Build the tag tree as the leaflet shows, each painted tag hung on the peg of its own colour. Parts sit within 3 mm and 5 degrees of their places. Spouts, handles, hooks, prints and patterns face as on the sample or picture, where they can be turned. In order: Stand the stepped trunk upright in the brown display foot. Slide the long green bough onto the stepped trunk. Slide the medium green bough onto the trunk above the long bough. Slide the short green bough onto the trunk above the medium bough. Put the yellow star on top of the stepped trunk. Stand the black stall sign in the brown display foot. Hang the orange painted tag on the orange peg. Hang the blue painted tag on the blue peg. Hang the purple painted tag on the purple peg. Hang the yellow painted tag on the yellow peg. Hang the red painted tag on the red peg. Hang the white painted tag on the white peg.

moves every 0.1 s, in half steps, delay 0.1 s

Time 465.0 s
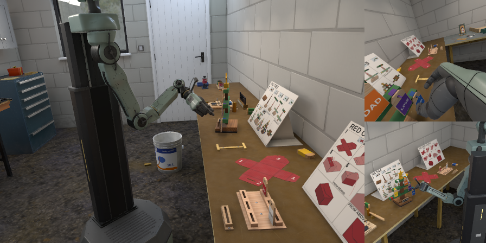C518 R536610622577563499494506400028t519524648i520589650m508553590r487548580e429611609

R501508391
R504508390498500499500
R507508390
R508508391497500500500
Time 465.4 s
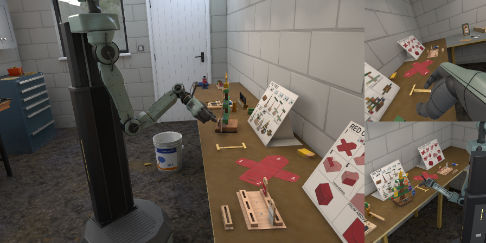C518 R537612597578563500496505400028t519524648i520589650m508553590r487548580e421615597

R510508392
R513510392
R513508392499502502500
R513510392
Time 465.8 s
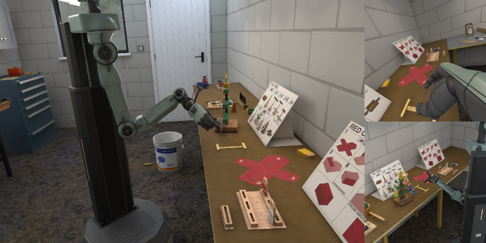C518 R539614573577564500496504400028t519524648i520589650m508553590r487548580e417616591

R516510391497502500500
R516512391497500500500
R517512392497500500500
R517512392496502502500
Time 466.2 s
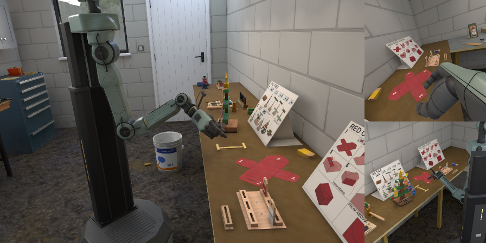C518 R542616550576565500497503400028t519524648i520589650m508553590r487548580e418616588

R517512392
R517514392
R518512391497500500500
R517514389
